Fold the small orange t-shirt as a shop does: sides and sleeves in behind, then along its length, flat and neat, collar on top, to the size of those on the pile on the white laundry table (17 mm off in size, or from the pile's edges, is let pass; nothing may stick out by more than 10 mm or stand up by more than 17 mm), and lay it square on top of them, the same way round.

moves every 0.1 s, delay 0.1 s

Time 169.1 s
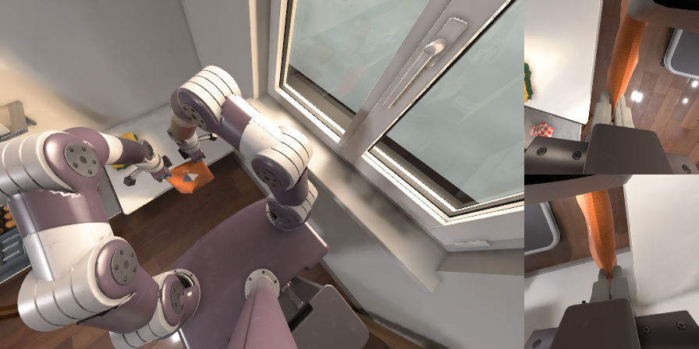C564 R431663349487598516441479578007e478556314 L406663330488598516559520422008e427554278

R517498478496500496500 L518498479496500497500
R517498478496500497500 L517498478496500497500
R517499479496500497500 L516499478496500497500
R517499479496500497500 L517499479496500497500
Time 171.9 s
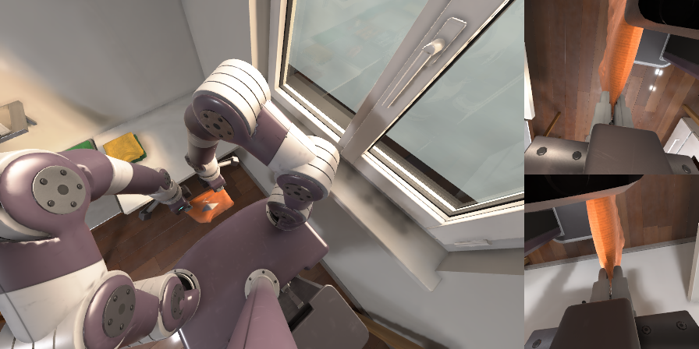C564 R457663316500600500439499580007e490546300 L431663297500600500560500420008e437544265

hold
hold
B502501500
B507503500
B514506500
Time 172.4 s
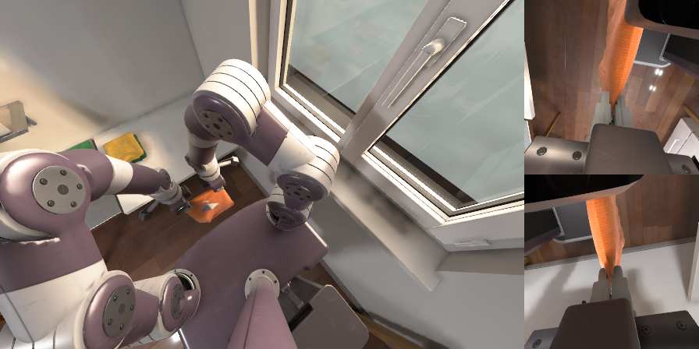C564 R456663316500600500439499580007e489546301 L431663297500600500560500420008e437544265

B521509500
B528512500
B534515500
B539518500
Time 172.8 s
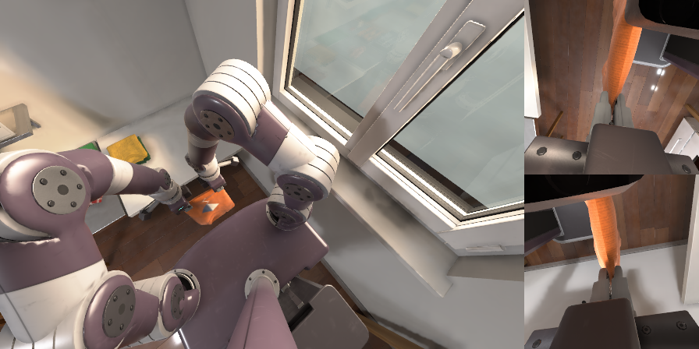C564 R456663317499600501439499580007e489546301 L431662297500600500560500420008e436544265

B544520501
B549521501
R499500500 B553523500
B557525500
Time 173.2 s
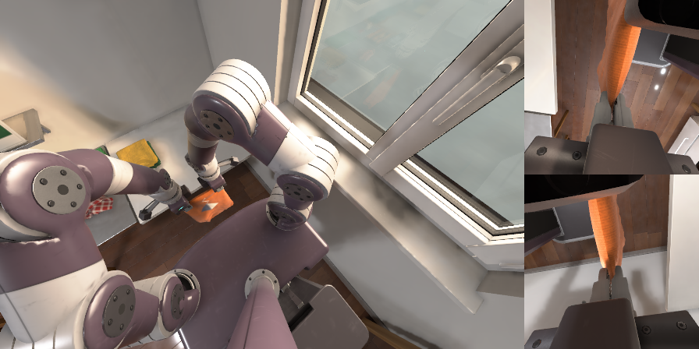C564 R456663317500600501439499580007e490546301 L431663297500600500560500420008e437544265

B559526500
B562528501
B565529501
B564528500
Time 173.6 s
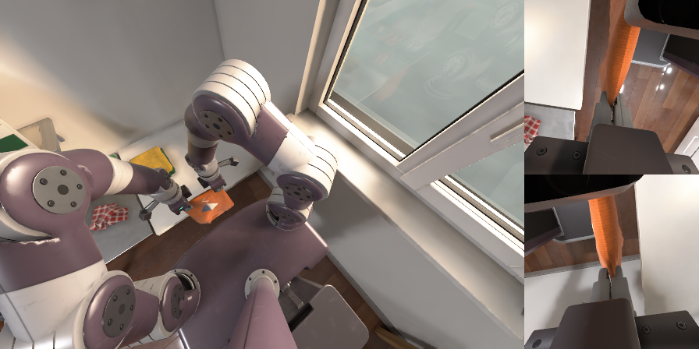C564 R456663316499600500439499580007e489546301 L431663297500600500560500420008e436544265

L500500500 B564528500
B565529500
B563528500
B562527501
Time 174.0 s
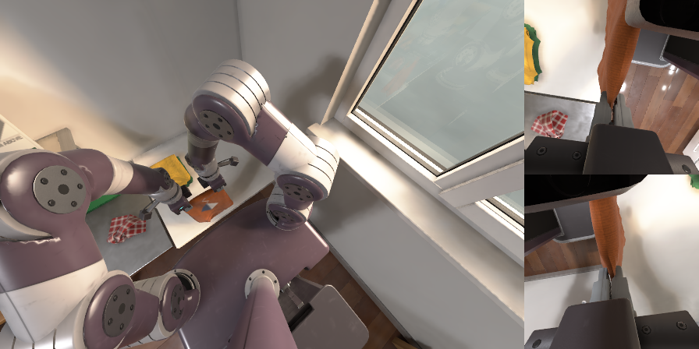C564 R457663316500600500439500580007e490546300 L431663297500600500560500420008e437544265

B558526501
B555524500
B551522500
B548521500
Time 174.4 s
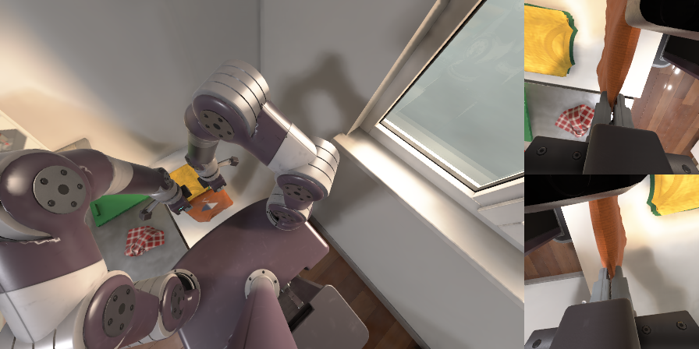C564 R457663316500600500439500580007e491546300 L431663297500600500560500420008e438544264

B543519500
B537517500
B531514501
B525511501
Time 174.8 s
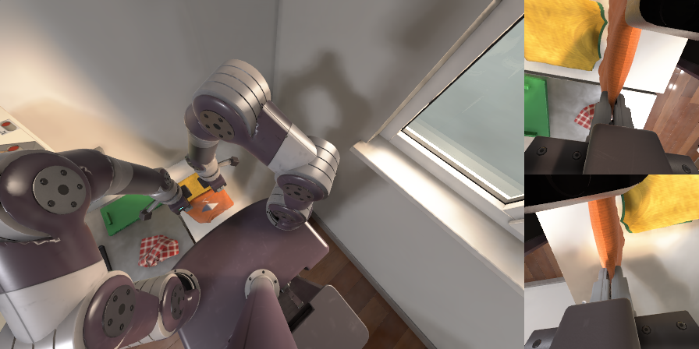C564 R457663316500600500439500580007e491546300 L431663297500600500560500420008e438544264

B519508500
B512505500
hold
hold
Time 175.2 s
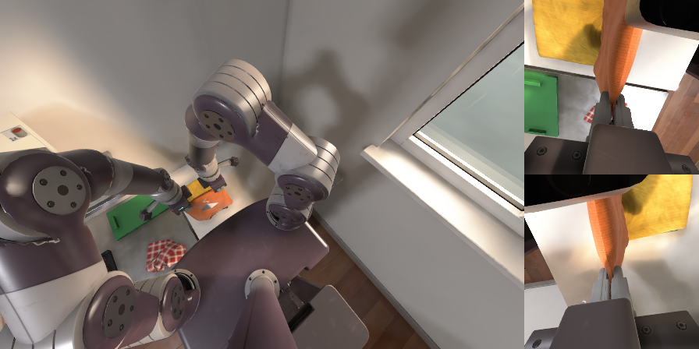C564 R457663316500600500439500580007e491546300 L432663297500600500560500420008e438544264

hold
hold
hold
hold
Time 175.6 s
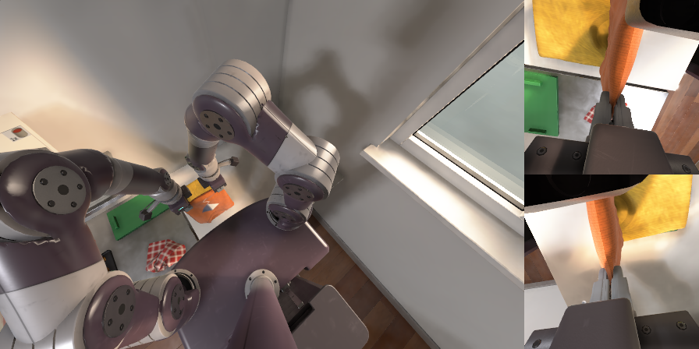C564 R456663316499600501439499580007e489546301 L431663297500600500560500420008e436544265

hold
hold
hold
hold
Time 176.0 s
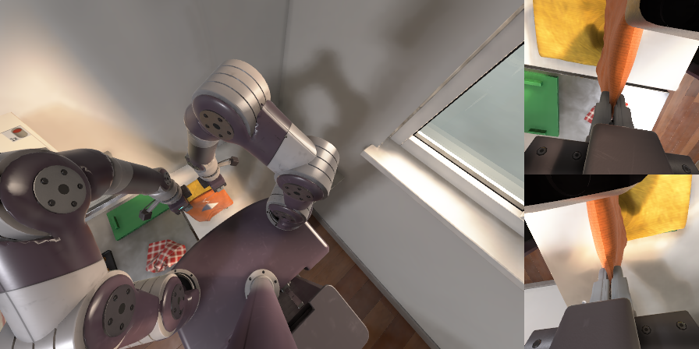C564 R457663316500600500439500580007e490546300 L431663297500600500560500420008e437544265

hold
hold
hold
R501501499 L501501498
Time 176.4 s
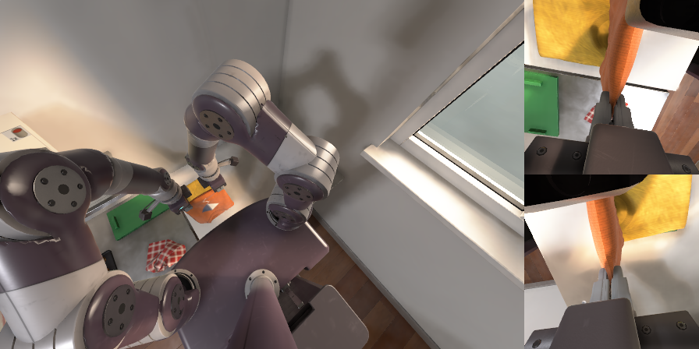C564 R457663316500600500439499580007e490546301 L431663297500600500560500420008e437544265

R501503498500501500500 L501503497
R501504497 L501504497
R501505497 L501505497
R501507497 L501507497
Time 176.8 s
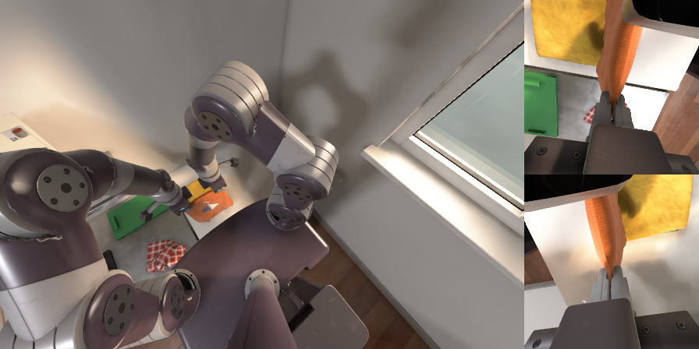C564 R457664316500600501440499580007e489547301 L431664296500600500560500420008e437545266

R501508497 L501509498
R500510499 L500510499
R500512500 L499511500
R498512502 L498512503
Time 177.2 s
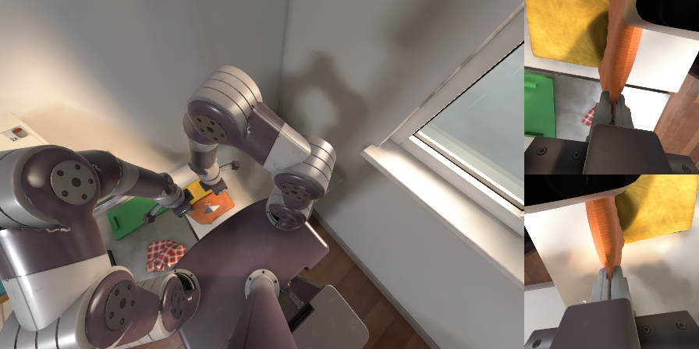C564 R457668315500600500440500580007e486549302 L431668296500600500560500420008e436547269

R497511504 L497512504
R495510507 L495510507
R493509509 L493508509
R492508511 L492508510
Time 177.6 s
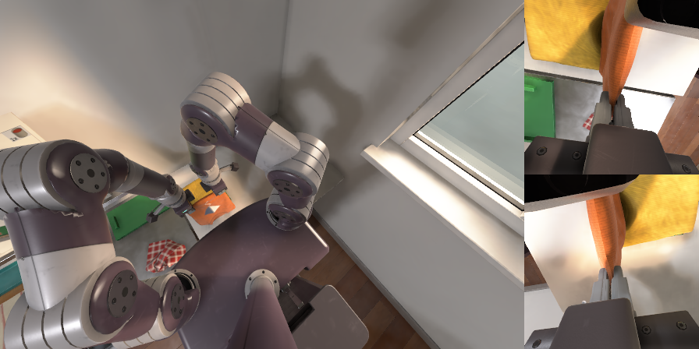C564 R455674317500600500440500580007e482553304 L429674298500600500560500420008e434551274

R492508511 L491508511
R492508510500500500500 L492508510
R493509509499500499500 L493509509
R493509509 L493510509499500500500
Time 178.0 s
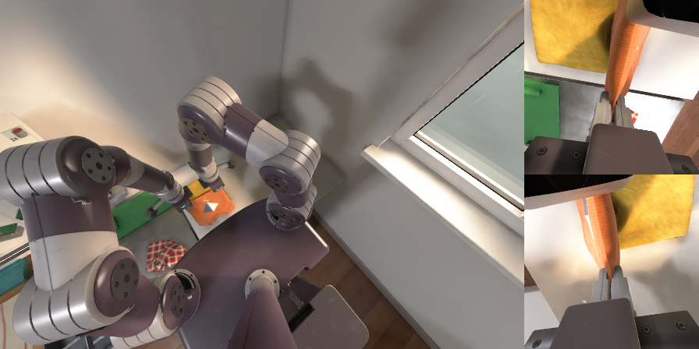C564 R451678322500600500440500580007e478558308 L426678303500600500560499420008e431556278

R493510509499500499500 L493510509498500499500
R493510509498500499500 L493510509
R493510508498500499500 L494510509499500498500
R494510508498500499500 L494510508498500498500
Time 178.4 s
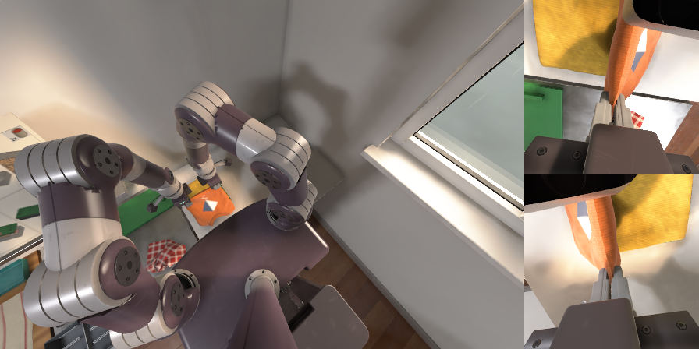C564 R448683327502600498440503580006e474563313 L422683307501600497560497420008e428561283

R494510508498500499500 L493510508498500499500
R494510509498500499500 L493510508499501499500
R494510509498500498500 L494510508499500499500
R493510508 L493510509498500499500
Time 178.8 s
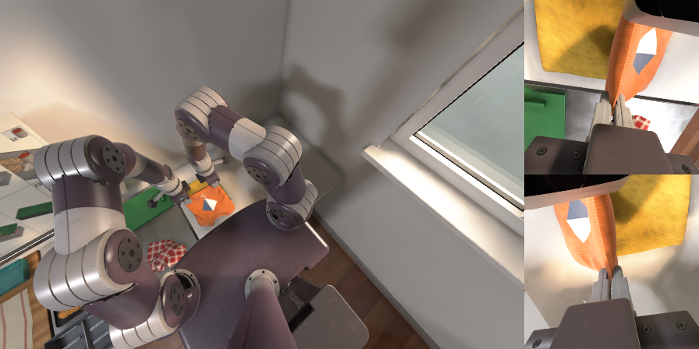C564 R445687331504600494440507580006e470568317 L419688311504600495560493420008e425567287

R493510508499500499500 L493510509498500499500
R494510509498500499500 L493510509498500498500
R494510509498500499500 L494510509
R493510508498500499500 L494510509499500499500
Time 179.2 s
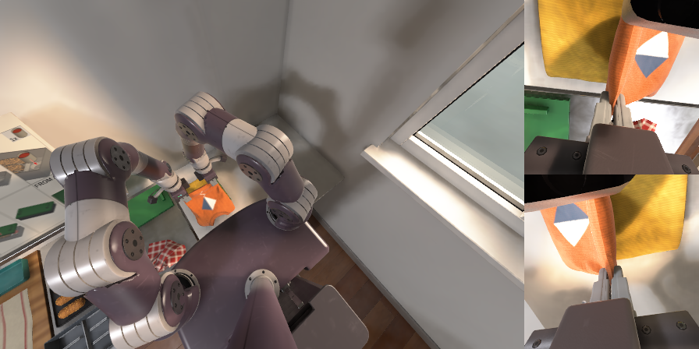C564 R442692335506599492440510579006e467575321 L416692316506599491560489420008e422573291

R493510508498500498500 L493510508498500499500
R494510508 L493510508498500499500
R494510509499500499500 L493510508499500499500
R494510509498500499500 L493510508499500498500
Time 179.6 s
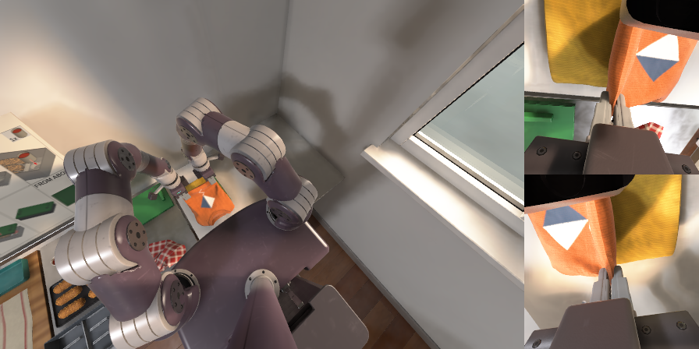C564 R439697339509599489440514579006e464581324 L413697320508599488559486421008e420580294

R494510508498500499500 L494510509498500498500
R493510508498500499500 L494510509498500499500
R493510509498500499500 L494510508499500499500
R495509508499500499500 L494509507499500499500
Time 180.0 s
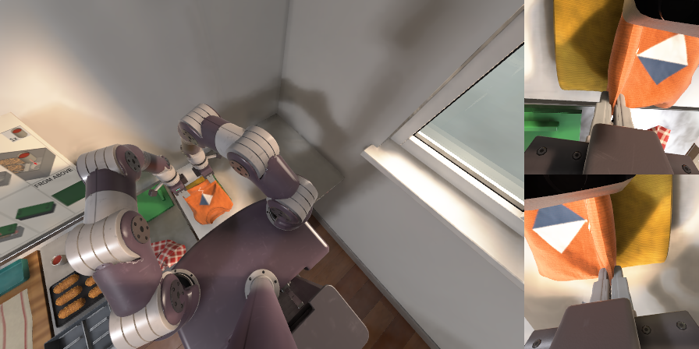C564 R436702343511598486441518579006e462589328 L410702324511598485559482421008e417587297

R495508507499500499500 L494508506499500499500
R496507505499500499500 L495506506499500499500
R496506505499500499500 L496506505
R497505504 L497505504499500500500
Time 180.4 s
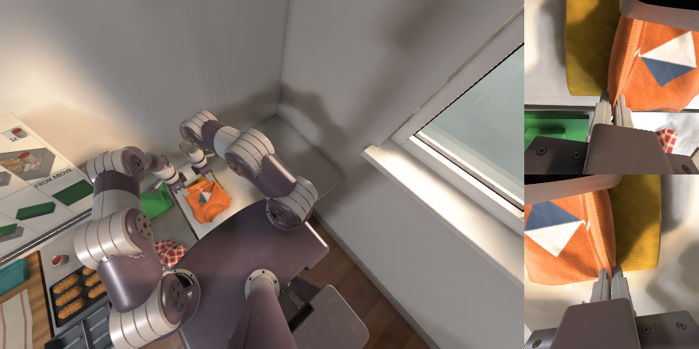C564 R434706346512598484441520578006e461595330 L408706327512598484558480421008e415594298

R497504504 L498504503
R498503503499500500500 L498503503
R499502501 L499502502500499499500
hold
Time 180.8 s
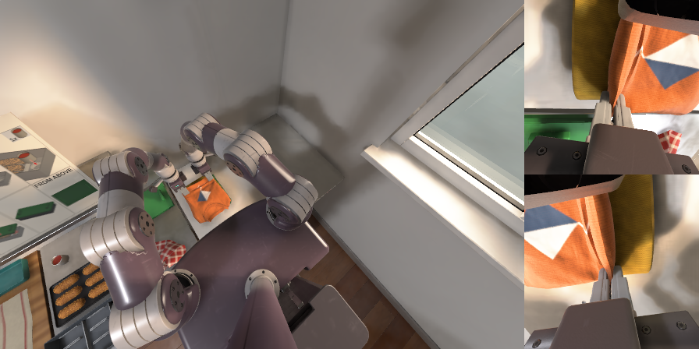C564 R432708348513597482441522578006e460599331 L406708329513598482558478422008e415598299

L500499499500500500500
hold
hold
R501500500
hold
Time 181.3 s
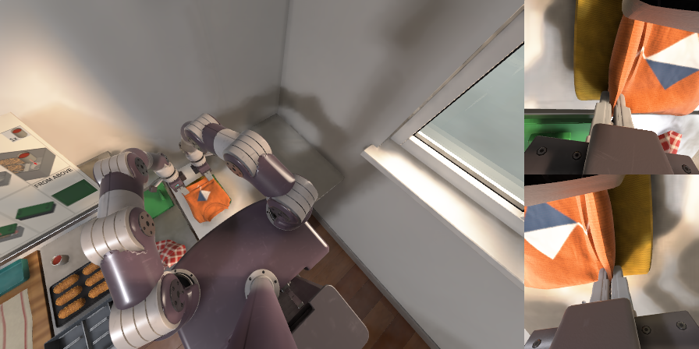C564 R431709349513597482441522578007e460600331 L406709329513598482559478422008e414598299

hold
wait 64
R499499501500500499500 L499500502499500500500
R497500504 L497500504
R496501505500501499500 L497500505499500499500
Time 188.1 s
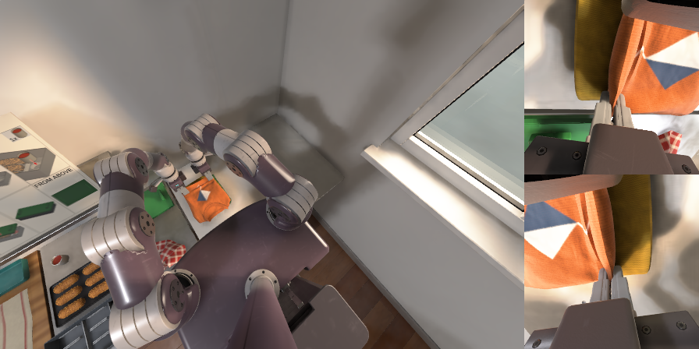C564 R431709349514597482441523578007e460600332 L405709330513597482559477422008e414599300

R497501505 L496500505
R497501505500500500500 L496501504499500500500
R498502504499499499500 L497502503499500500500
R497502504 L498502503
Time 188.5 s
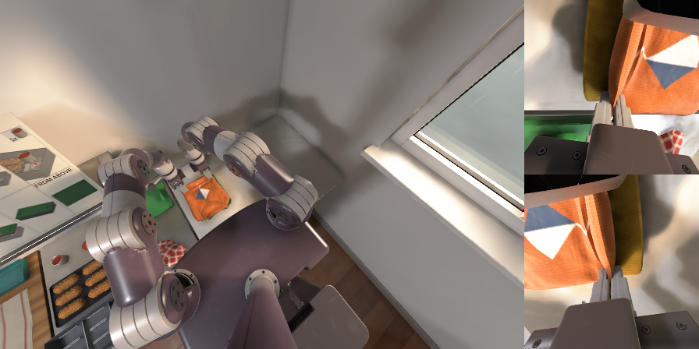C564 R430709351515597481442524578007e460603332 L404709332514597480558476422008e413602300

R498503503 L498502503500500499500
R498503502499501500500 L498502502499500499500
R499502502 L499502502
R500502501500500500500e498503502
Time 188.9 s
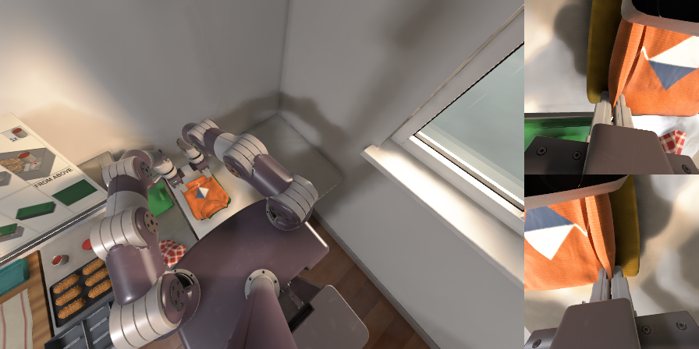C564 R428710353516597479442526577007e459607334 L403710334515597479558474423008e413606301

Re498501501
L500500499
hold
hold
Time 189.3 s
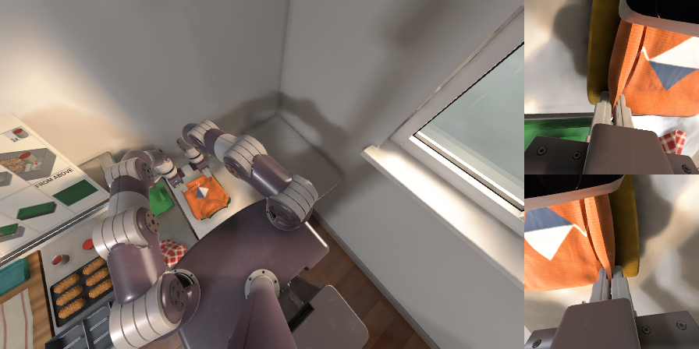C564 R428711354516596479442526577007e459608334 L402711334515597479558474423008e412607301

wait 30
R500501500501500500519 L500500499500500500518
R499500501501500501500 L499499500501500500500
R499498501502500501500 L498497501502500501500
R498494502503500502500 L498493502502500502500
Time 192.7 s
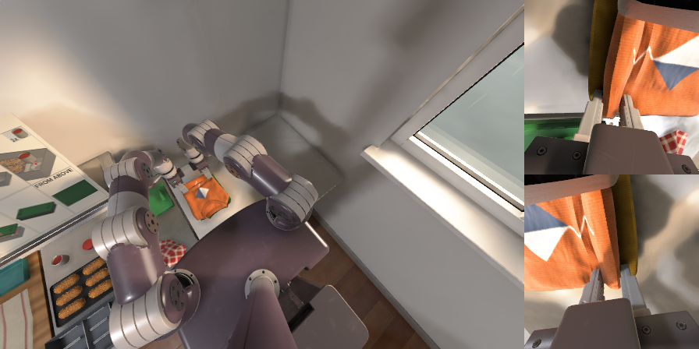C564 R428711354515597480442525578026e459608334 L402711334516597480558475423026e413607300

R498491502503499502500 L498491502502500502500
R498488503503499503500 L498488503503500502500
R498486503503500503500 L497487503504500503500
R498485503504501503500 L497485504505500504500
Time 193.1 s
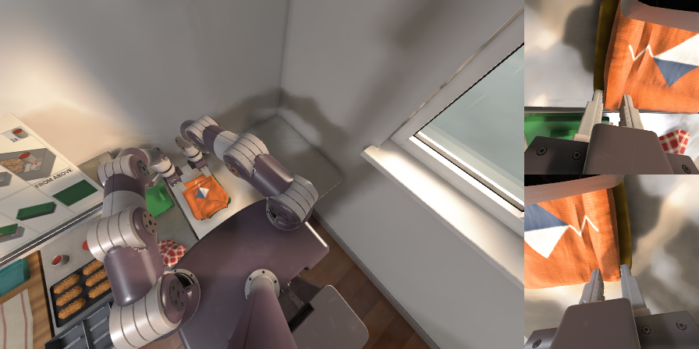C564 R427707355512598484441520578026e459603333 L401707336512598484559480422026e413602300

R498484503505500504500 L498484503505500504500
R498484502506500504500 L499484502505500504500
R499486501506500504500 L499486501505500504500
R500489500505500503500 L500488500505500504500
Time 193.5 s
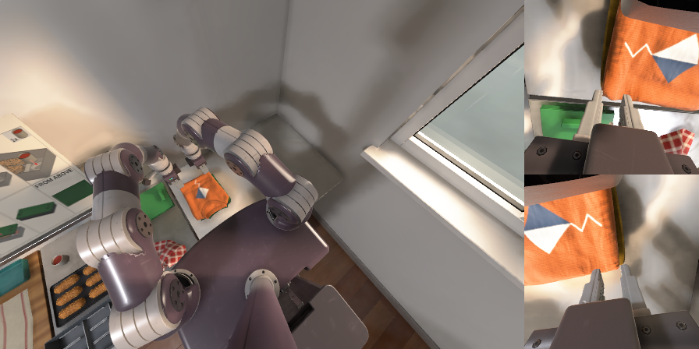C564 R425701357506599492440510580026e460595332 L400701337507599491560489421026e414594298

R500491499503500503500 L501491499504500503500
R501495499
R501498500501500500500
hold
